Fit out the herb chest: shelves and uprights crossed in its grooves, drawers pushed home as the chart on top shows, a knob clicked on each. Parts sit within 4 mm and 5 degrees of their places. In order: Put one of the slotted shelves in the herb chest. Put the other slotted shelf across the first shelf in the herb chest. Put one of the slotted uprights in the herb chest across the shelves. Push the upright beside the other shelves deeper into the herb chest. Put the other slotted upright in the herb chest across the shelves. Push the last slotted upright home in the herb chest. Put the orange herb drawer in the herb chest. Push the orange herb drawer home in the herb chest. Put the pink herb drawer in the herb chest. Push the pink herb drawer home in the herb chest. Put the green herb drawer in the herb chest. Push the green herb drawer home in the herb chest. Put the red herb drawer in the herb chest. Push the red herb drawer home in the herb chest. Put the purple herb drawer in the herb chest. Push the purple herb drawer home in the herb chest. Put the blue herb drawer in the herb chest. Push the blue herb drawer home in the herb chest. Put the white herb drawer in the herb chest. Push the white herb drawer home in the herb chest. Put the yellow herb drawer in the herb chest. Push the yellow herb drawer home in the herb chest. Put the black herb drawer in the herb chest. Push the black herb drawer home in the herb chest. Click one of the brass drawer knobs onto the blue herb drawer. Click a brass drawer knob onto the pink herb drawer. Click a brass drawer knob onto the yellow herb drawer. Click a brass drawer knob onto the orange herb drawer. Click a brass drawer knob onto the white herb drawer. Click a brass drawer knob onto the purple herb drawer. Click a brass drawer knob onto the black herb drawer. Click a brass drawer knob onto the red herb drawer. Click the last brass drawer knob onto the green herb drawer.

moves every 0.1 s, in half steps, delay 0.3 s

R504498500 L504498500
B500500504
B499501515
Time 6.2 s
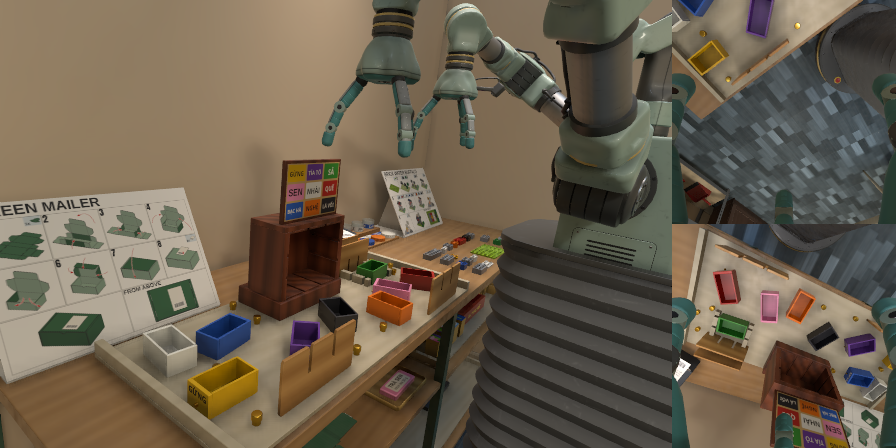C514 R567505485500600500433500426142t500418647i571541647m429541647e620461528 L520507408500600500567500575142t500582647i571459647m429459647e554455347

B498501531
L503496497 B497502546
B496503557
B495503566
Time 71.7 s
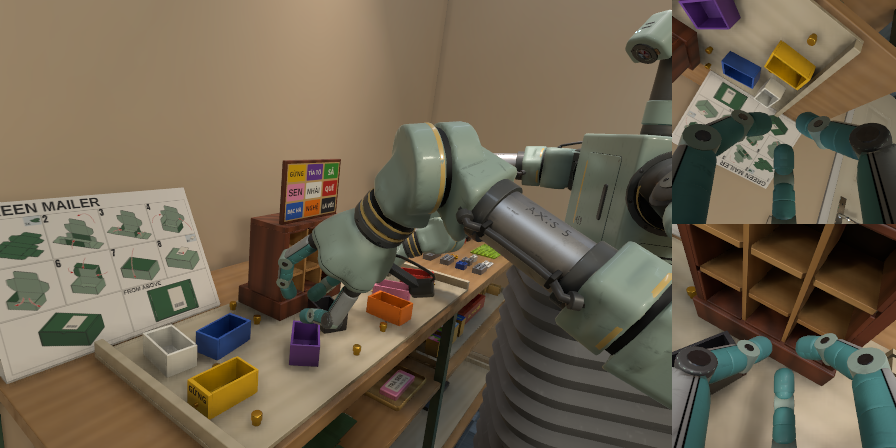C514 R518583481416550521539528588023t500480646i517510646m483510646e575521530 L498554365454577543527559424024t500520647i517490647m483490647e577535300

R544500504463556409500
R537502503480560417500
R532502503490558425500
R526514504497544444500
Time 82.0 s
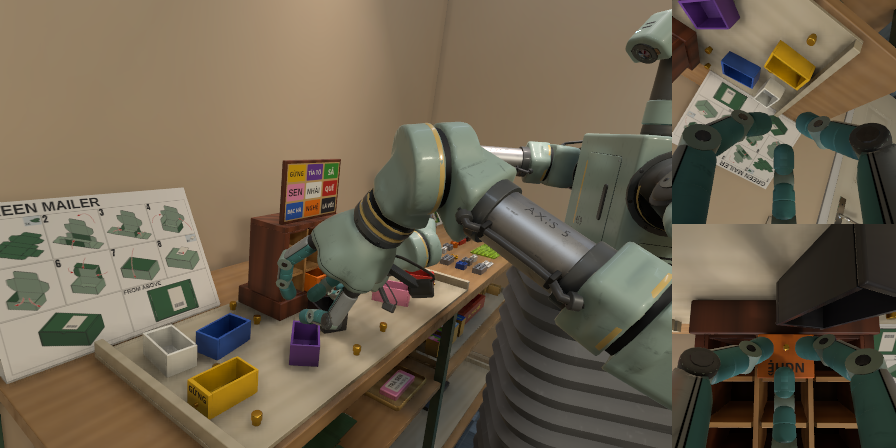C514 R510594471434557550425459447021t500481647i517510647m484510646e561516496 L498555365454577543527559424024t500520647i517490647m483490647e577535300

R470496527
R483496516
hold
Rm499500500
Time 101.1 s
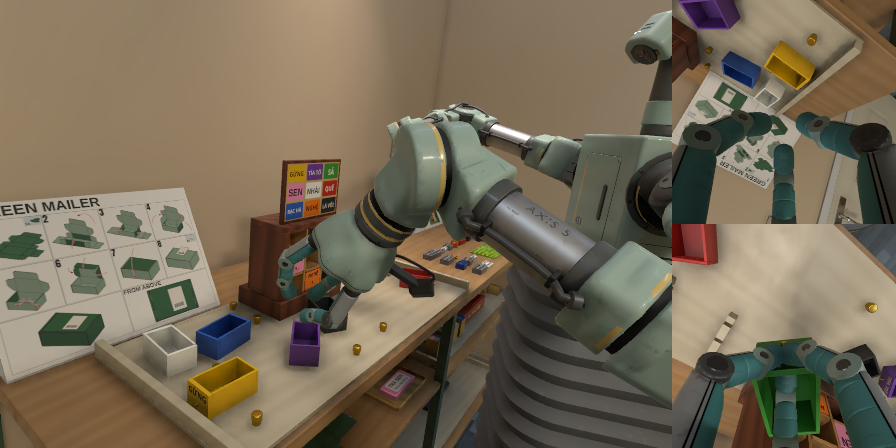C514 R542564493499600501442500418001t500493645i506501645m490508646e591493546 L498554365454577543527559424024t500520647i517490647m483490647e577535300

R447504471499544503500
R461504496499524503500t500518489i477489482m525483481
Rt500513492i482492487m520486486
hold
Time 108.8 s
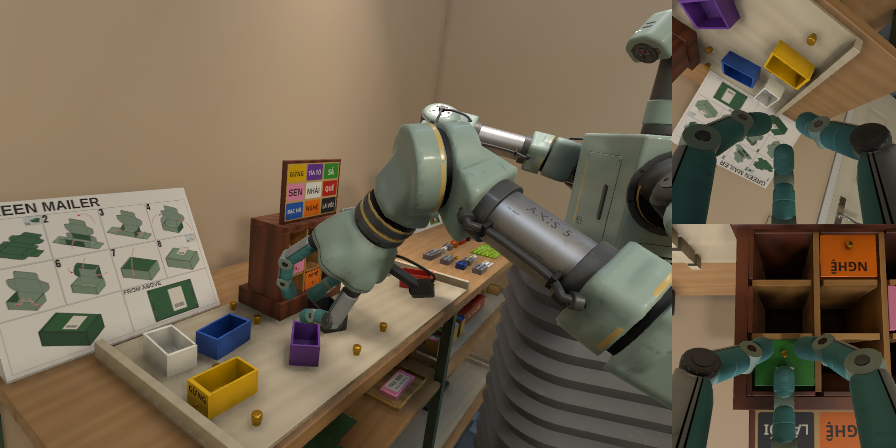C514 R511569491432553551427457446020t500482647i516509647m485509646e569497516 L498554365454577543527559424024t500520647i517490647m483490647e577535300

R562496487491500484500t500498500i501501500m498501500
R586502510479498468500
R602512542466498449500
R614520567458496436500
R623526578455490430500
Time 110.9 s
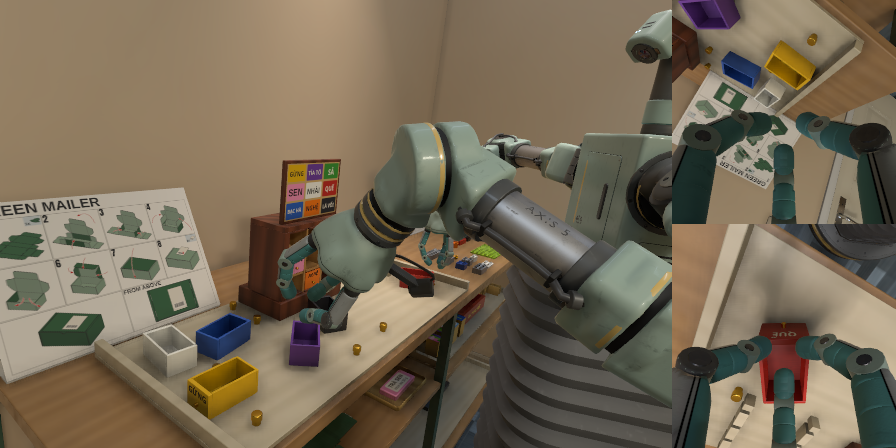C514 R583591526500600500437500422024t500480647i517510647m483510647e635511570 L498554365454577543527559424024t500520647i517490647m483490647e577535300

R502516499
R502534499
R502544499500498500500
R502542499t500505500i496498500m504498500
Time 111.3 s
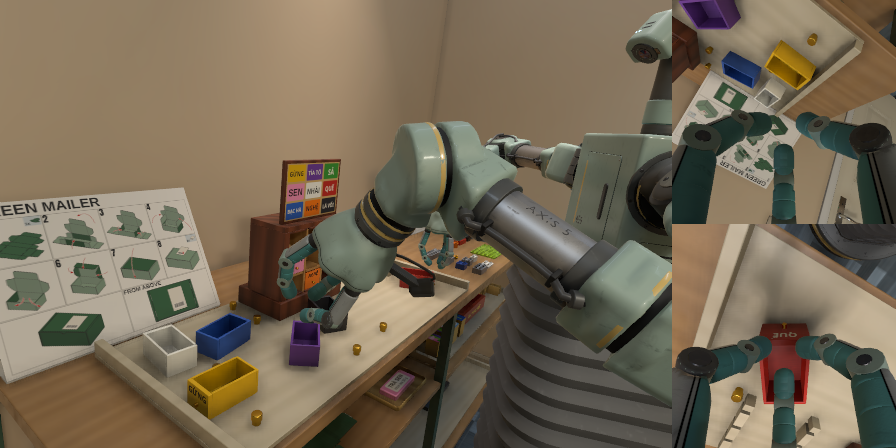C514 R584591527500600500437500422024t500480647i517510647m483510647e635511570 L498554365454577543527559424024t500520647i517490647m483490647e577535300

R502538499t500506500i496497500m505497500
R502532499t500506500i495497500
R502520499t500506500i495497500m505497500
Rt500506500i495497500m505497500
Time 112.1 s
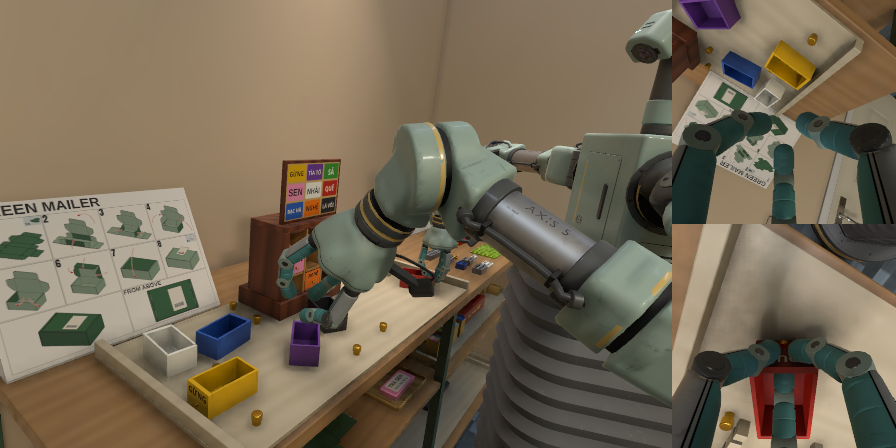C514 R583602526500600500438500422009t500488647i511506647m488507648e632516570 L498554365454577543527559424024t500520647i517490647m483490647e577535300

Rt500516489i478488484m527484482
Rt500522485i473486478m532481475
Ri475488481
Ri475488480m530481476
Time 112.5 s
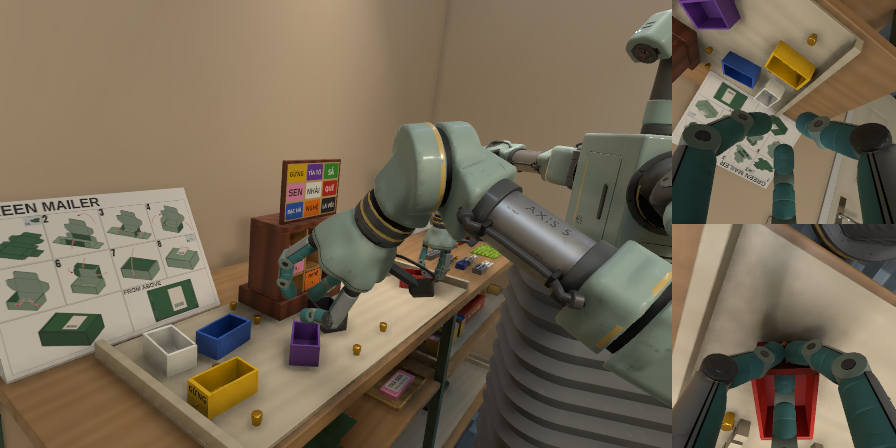C514 R583602527500600500438500422004t500492647i508503646m488508647e632516570 L498554365454577543527559424024t500520647i517490647m483490647e577535300

Rm529481477
R502498499i475488480
R501498497
hold
hold
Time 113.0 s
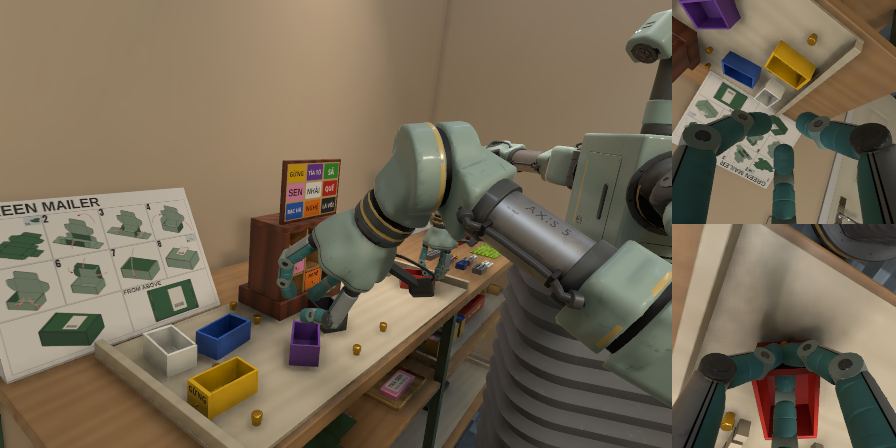C514 R583602527500600500438500422001t500493646i506501644m489507647e632516570 L498554365454577543527559424024t500520647i517490647m483490647e577535300

hold
R502474499
R498450496
R484436483500502500500
R464440464500504500500
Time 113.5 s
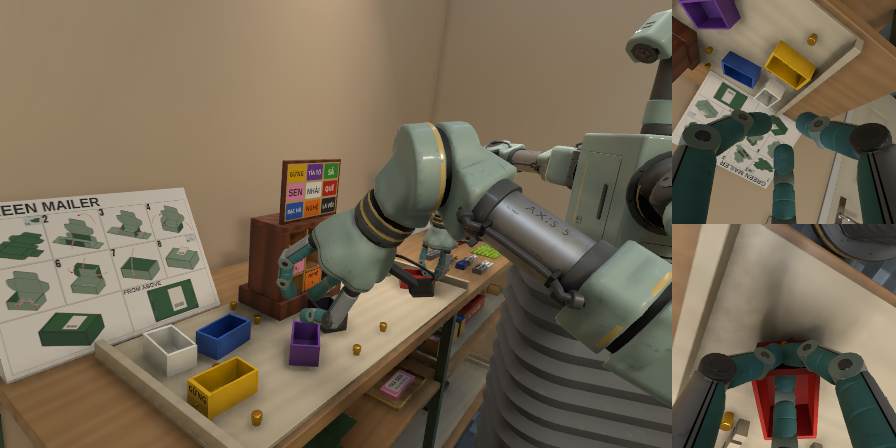C514 R583602526500600500438500422001t500493646i506501644m489507647e632516570 L498554365454577543527559424024t500520647i517490647m483490647e577535300

R435450435500506500500
R409456411500508500500
R392458393501514502500
R388460384501520502500
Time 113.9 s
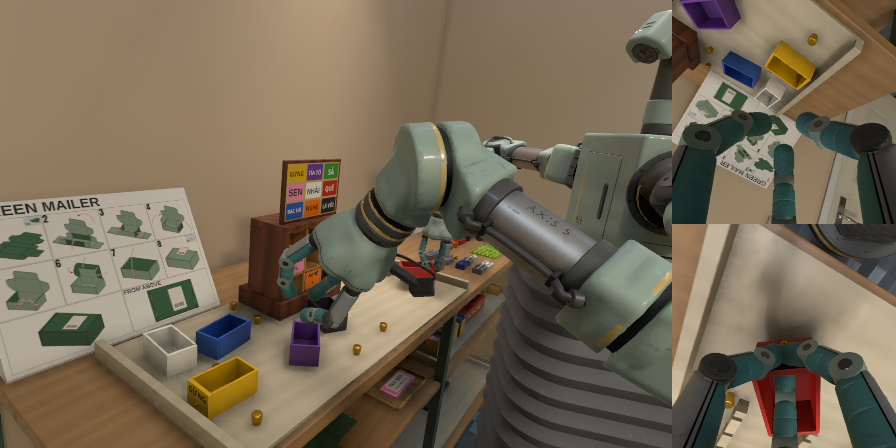C514 R581594524500600500437500422001t500493646i506501644m490507647e630512569 L498554365454577543527559424024t500520647i517490647m483490647e577535300

R389460381501526502500
R389458381501532502500
R388458384502538504500
R392460387500542504500
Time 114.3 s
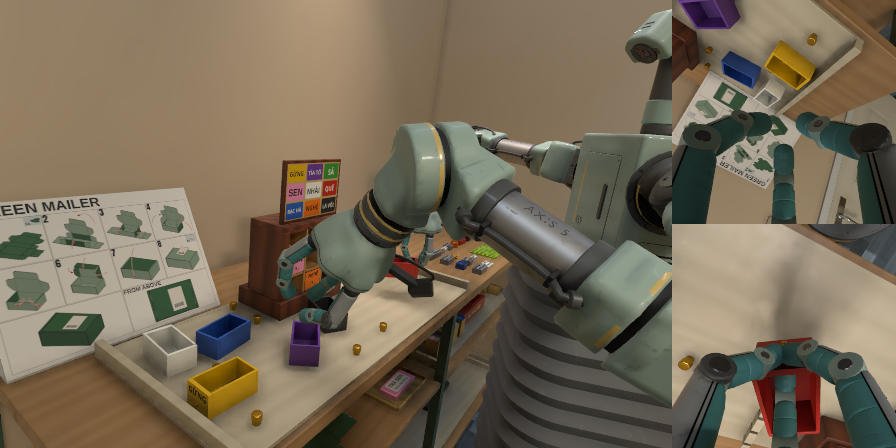C514 R564587507500600501431500427001t500493646i506501644m490507647e606506559 L498554365454578543527559424024t500520647i517490647m483490647e577535300

R402464400501542506500
R416470417500536504500
R432480452500526504500
R448488482499516503500
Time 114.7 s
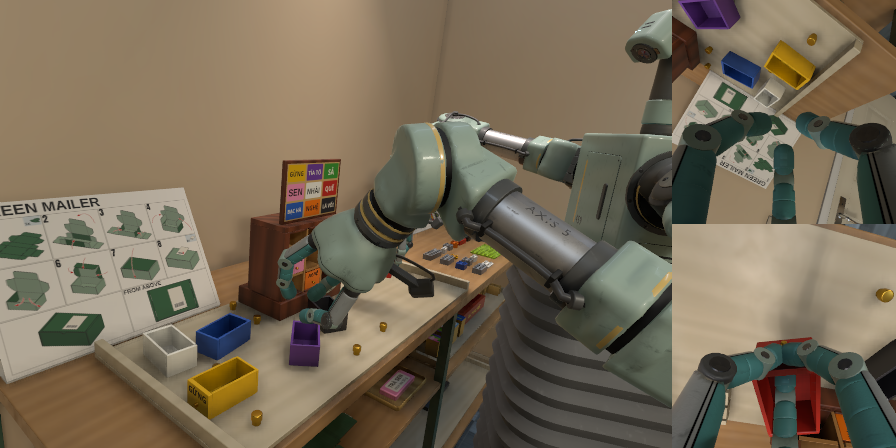C514 R544580487499600502418500443001t500493646i506501644m490507647e584499540 L498554365454577543527559424024t500520647i517490647m483490647e577535300

R468496501499508503500
hold
hold
hold
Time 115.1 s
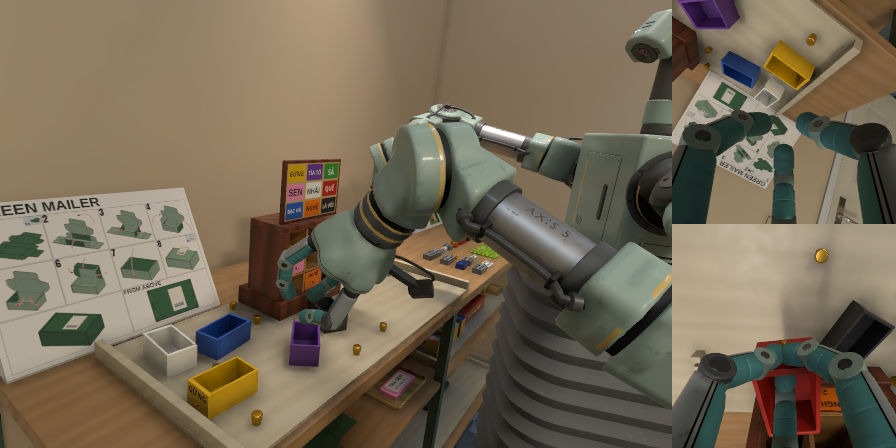C514 R531577476498600502409499459001t500493646i506501644m490507647e575496527 L498555364454577543527559424024t500520647i517490647m483490647e577535300

hold
R503496503500512504500
R502496505501524506500
R503496507501524506500
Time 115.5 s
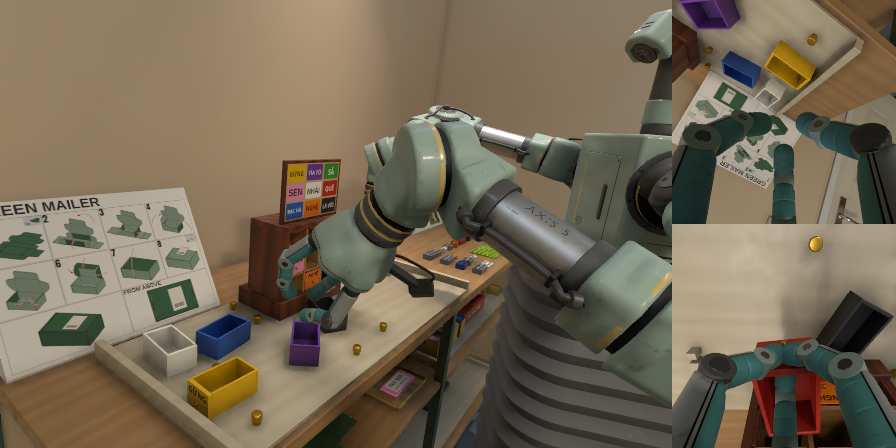C514 R528577477497600502408498460001t500493646i506501644m490507647e574497527 L498554365454577543527559424024t500520647i517490647m483490647e577535300

hold
hold
hold
hold
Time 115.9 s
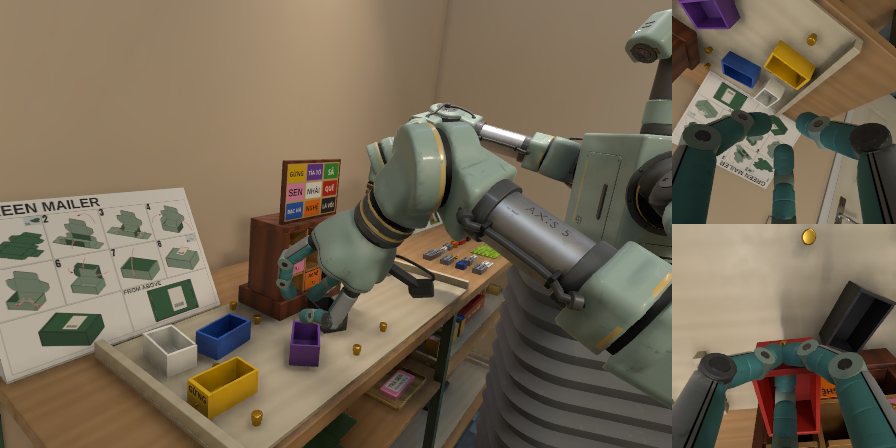C514 R528577477495600503405496470001t500493646i506501644m490507647e575495527 L498554365454577543527559424024t500520647i517490647m483490647e577535300

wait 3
R503496503
hold
hold
R502498504
R498498505
R493498508497500499500
R491498509
R492498510
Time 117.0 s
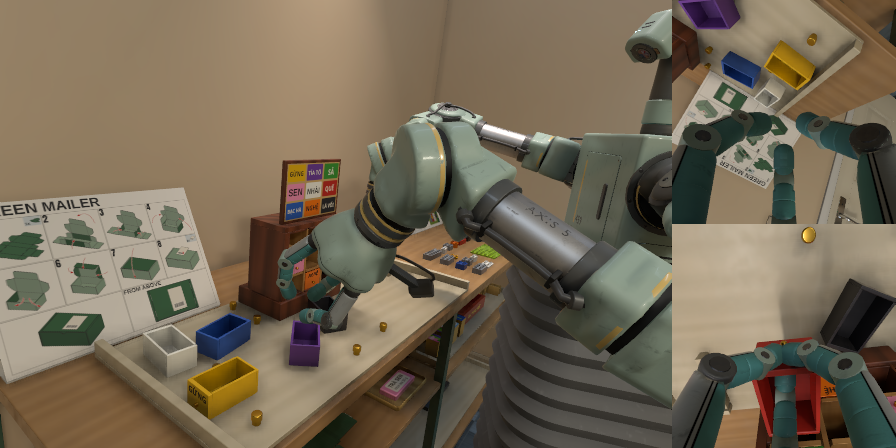C514 R528577478495600503404496471001t500493646i506501644m490507647e575495527 L498554365454577543527559424024t500520647i517490647m483490647e577535300

R492498510
R492496510
R491496509501500502500
R493496508
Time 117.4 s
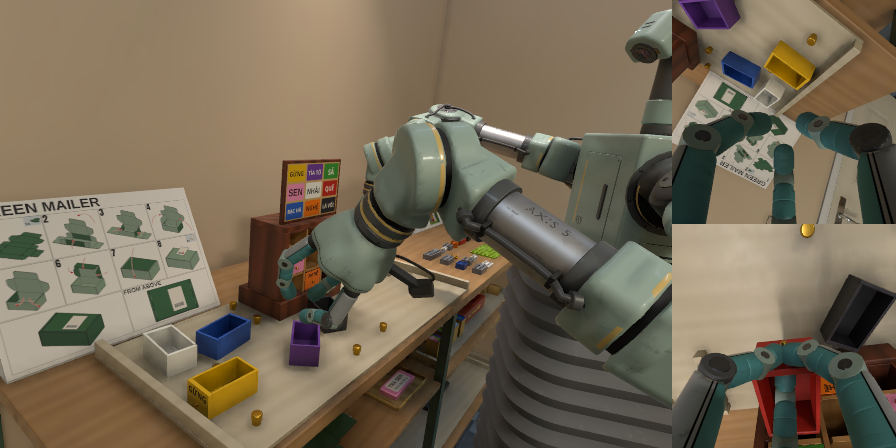C514 R527577479495600502404496471001t500493646i506501644m490507647e575496528 L498554365454577543527559424024t500520647i517490647m483490647e577535300

R496498506
hold
hold
hold
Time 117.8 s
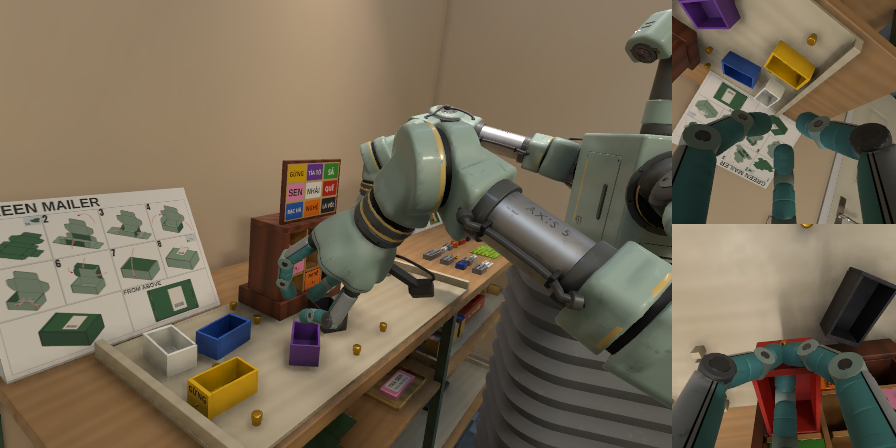C514 R525577480495600502404496471001t500493646i506501644m490507647e575497528 L498554365454577543527559424024t500520647i517490647m483490647e577535300

R491498509504500505500
R479498516509500511500
R474498520517500523500
R476500520524500533500
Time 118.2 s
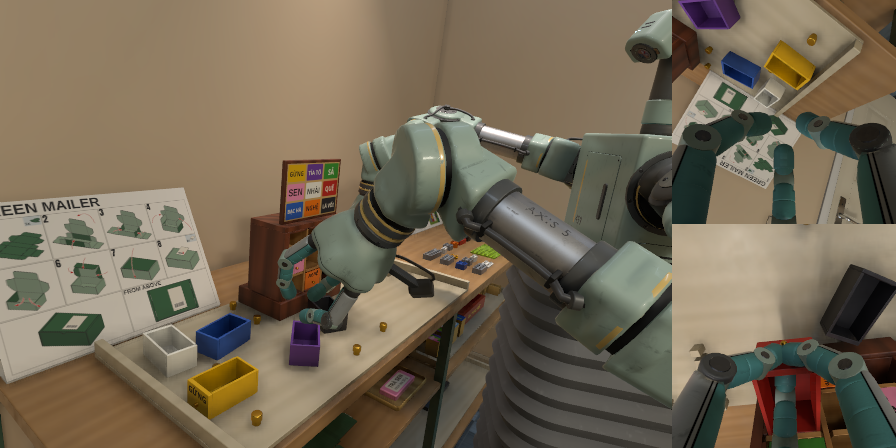C514 R524577481495600502404496471001t500493646i506501644m490507647e575497528 L498554365454577543527559424024t500520647i517490647m483490647e577535300

R480500518530500541500
R481500517531500543500m529481476
R483498516530500541500
R484498514525500535500t500516490i480491486m524485483
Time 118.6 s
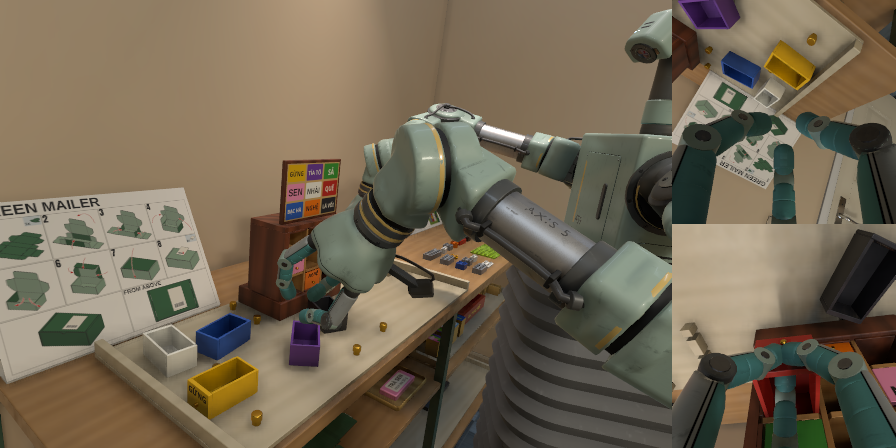C514 R519577484481597513406486470001t500493646i506501644m489508647e575496527 L498554365454577543527559424024t500520647i517490647m483490647e577535300

R491496509517500523500t500506497i493497496m509494495
R496496506t500499500i501500500m501500499
Rt500498500i502501500m500500499
Rt500497499i503502500m499500498
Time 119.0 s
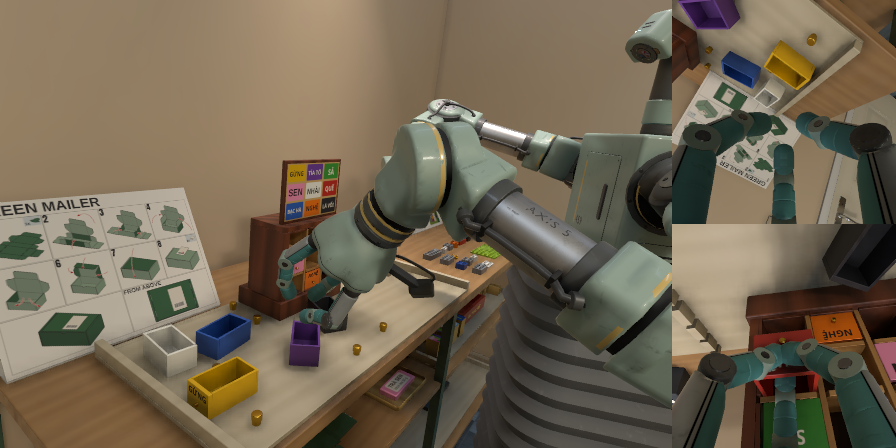C514 R516578487461588528410471467003t500493646i507500644m488509649e574493524 L498554365454577543527559424024t500520647i517490647m483490647e577535300

Rt500497499i503502500m498501498
Rt500493500i506506501m496501498
Rt500493501i507508502m496500498
Ri505506502m498499499
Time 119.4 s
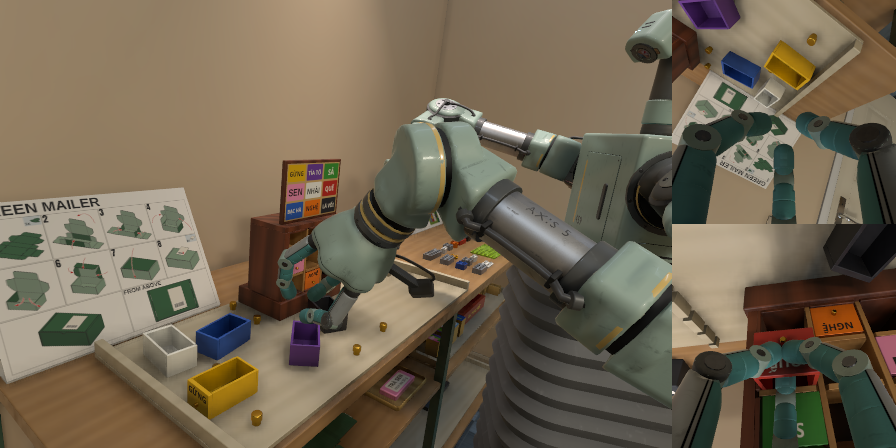C514 R515577488458586530411469466009t500489646i509501644m485510648e573493523 L498554365454577543527559424024t500520647i517490647m483490647e577535300

Rm501499500
R503494501
R506478499501498502500
R511462495504498505500
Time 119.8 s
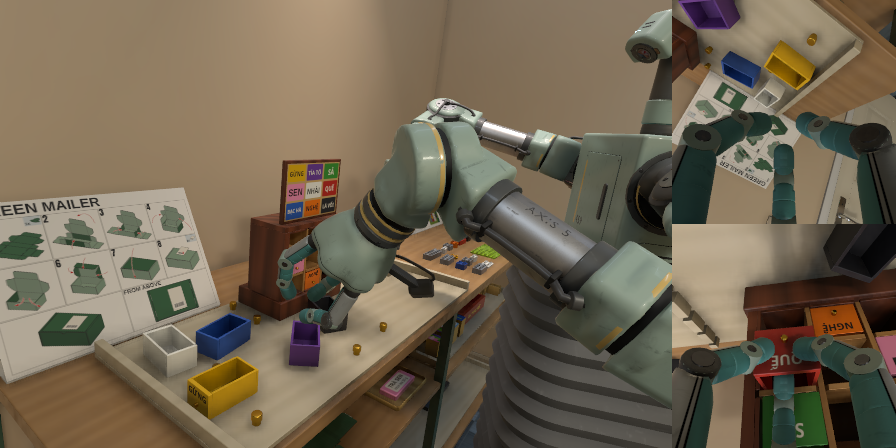C514 R515577487458586530411469466021t500482646i516509646m482510646e573493522 L498554365454577543527559424024t500520647i517490647m483490647e577535300

R521466488516496517500
R529482482528496529500
R534502478538494540500
R530516480542494545500e456526408
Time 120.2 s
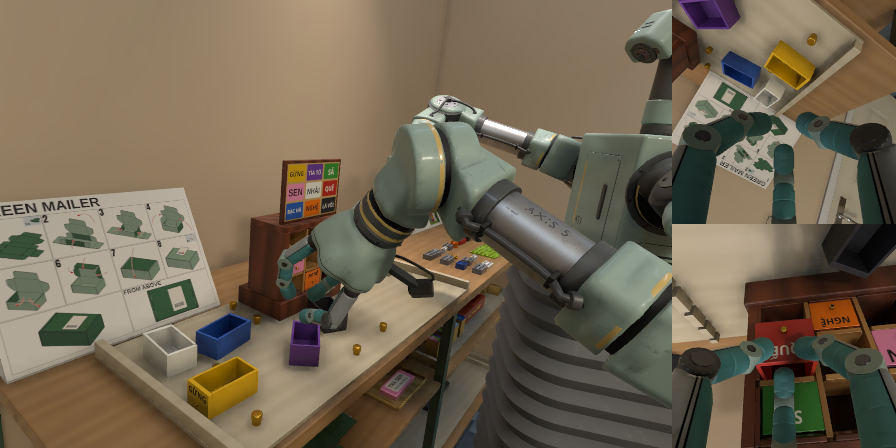C514 R516574487457585531412468465021t500482646i516509647m484509647e574491522 L498554365454577543527559424024t500520647i517490647m483490647e577535300

R520538486545494546500e450576415
R507558497544494544500e453618436
R494554505533494533500e469620466
R482536515521496523500e487600501
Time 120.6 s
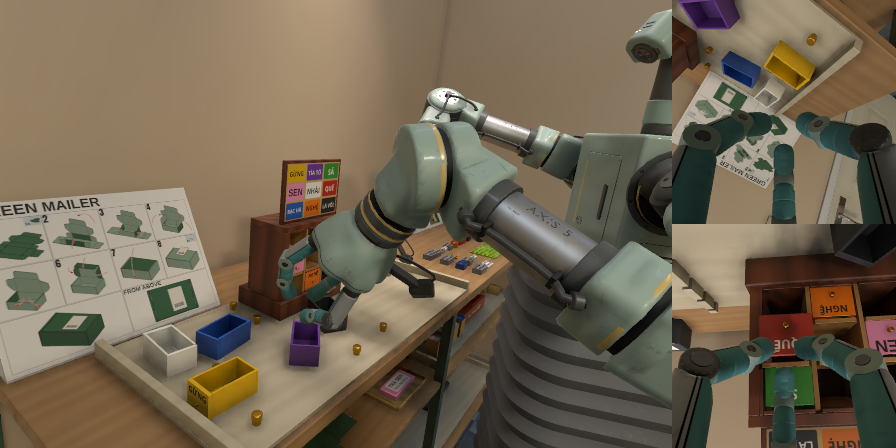C514 R520574484439564546422458454021t500482646i516509647m484509647e569488511 L498554364454577543527559424024t500520647i517490647m483490647e577535300

R468514526512498512500e504570538
R458502534e512556551
R459498536e516542554
R468496530e513528543
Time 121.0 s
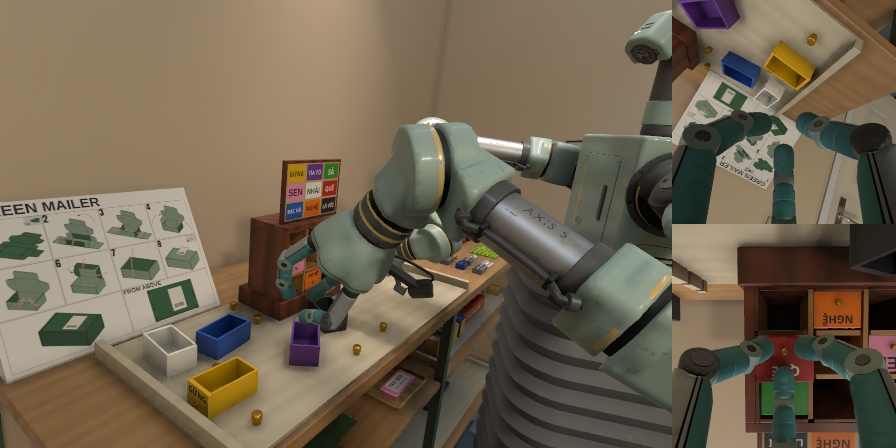C514 R518582485427542554431454443021t500482646i516509647m484509647e563507503 L498555365454577543527559424024t500520647i517490647m483490647e577535300

R480496518e509518525
hold
hold
hold
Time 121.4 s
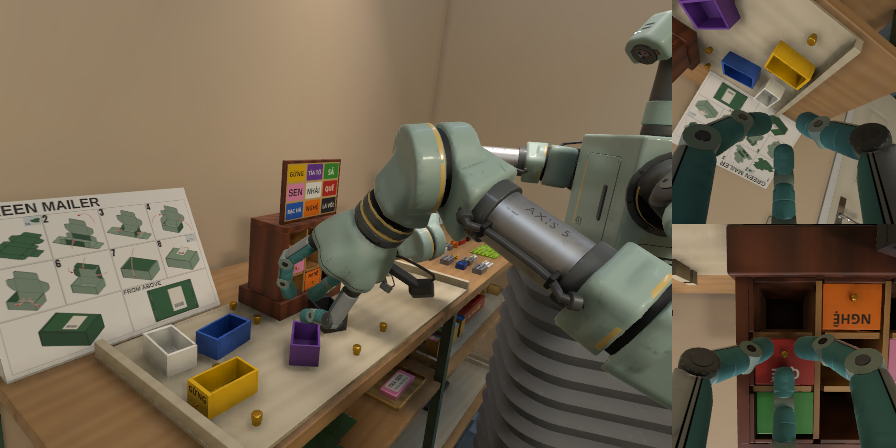C514 R511582490427541555432455442020t500482646i516509647m484509647e565514512 L498554365454577543527559424024t500520647i517490647m483490647e577535300

hold
R523494492498500501500e502514505 L502510534491504495500
R541488488495498498500t500498500i501501500m497502501e509520520 L500524568483508492500
R553480507481492493500m498501500 L498540613474514486500
R554472541468486488500 L496552642466518483500
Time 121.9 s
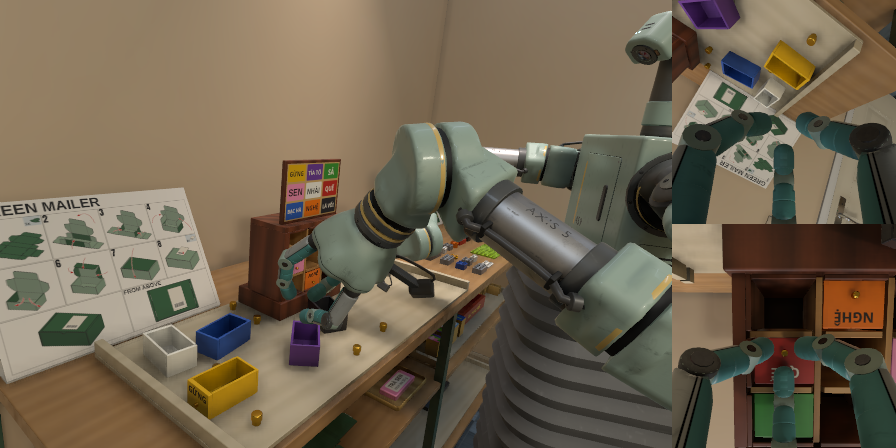C514 R510582491427541554432455442020t500482646i516509647m485509646e566515513 L498554365454577543527559424024t500520647i517490647m483490647e577535300

R553462577455480483500 L496556656465520481500e374524638
R552454600443478482500 L498554655465520481500e385518649
R555448616434480481500 L499556652467520480500
R558440623427488485500 L498556655466522478500
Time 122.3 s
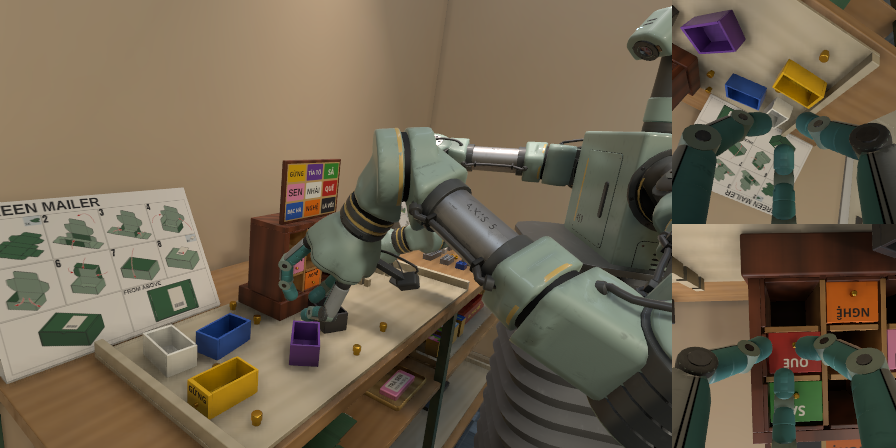C514 R517580491426548548432452444023t500480646i517510647m483510647e570515523 L498561380463586536526547415024t500520647i517490647m483490647e564539312

R560438627424498486500 L496560660467524475500
R559440629421510485500 L496562662466526474500
R557440630421524485500 L497560653470524476500e458498703
R554442629422538487500 L497556640474522477500
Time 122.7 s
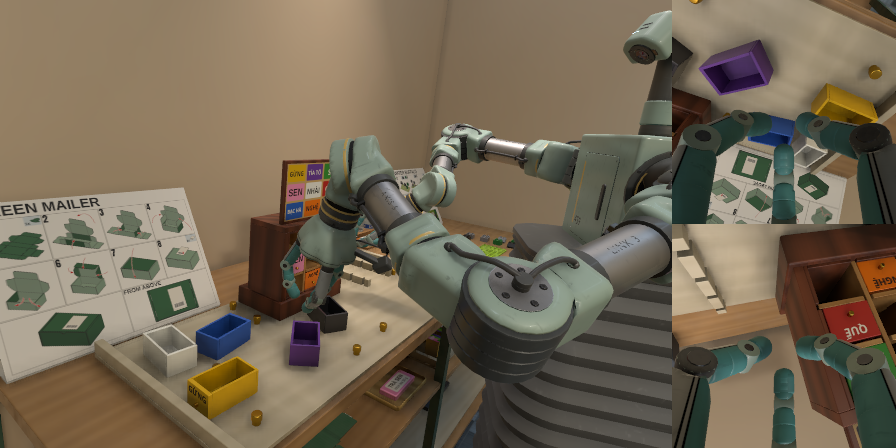C514 R526573509429568519432442456024t500480646i517510647m483510646e599506555 L497572406478595521519525405024t500520647i517490647m483490647e545540338

R552444619426548487500 L499556604481516482500
R549448609434552486500e594506513 L500556564491510489500
R542456588446548487500 L503544525
R534466566457540489500 L502526504500502500500
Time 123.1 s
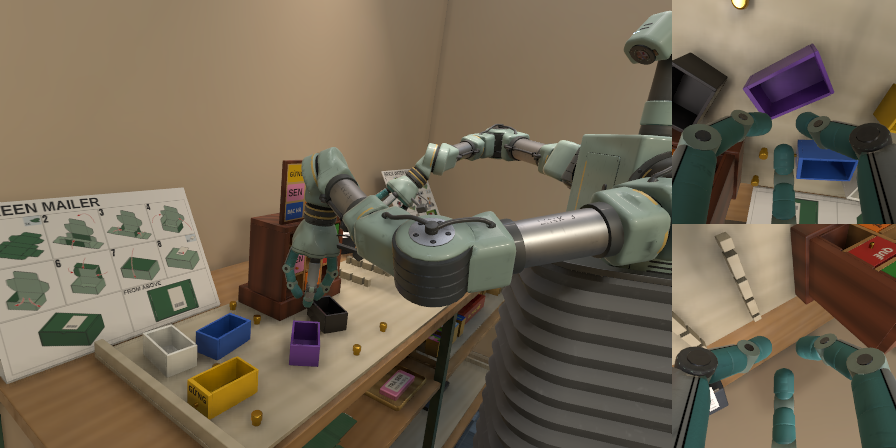C514 R536564532436577493424436494024t500480646i517510647m483510646e634505570 L496583432495600504507505400024t500520647i517490647m483490647e537539371

R522478538474526492500
R511488519487514495500
R505496506
hold
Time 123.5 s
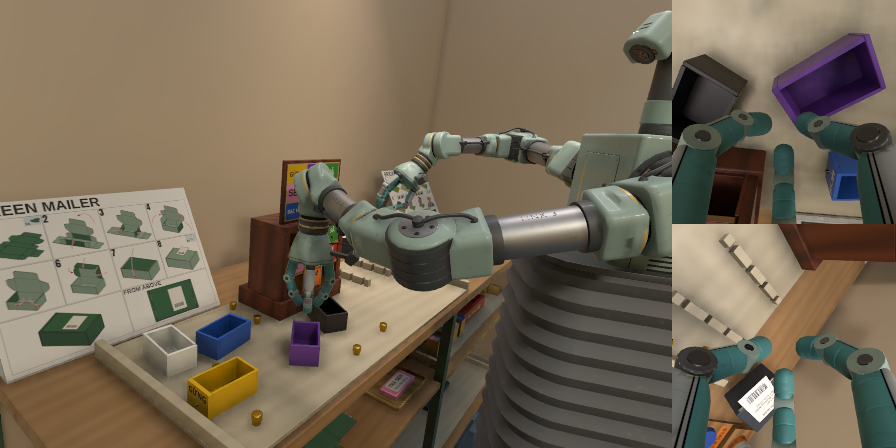C514 R544556549438577484424447537024t500480646i517510647m483510646e649506571 L496591441500600500503500400024t500520647i517490647m483490647e538541384

L504496498
hold
hold
hold
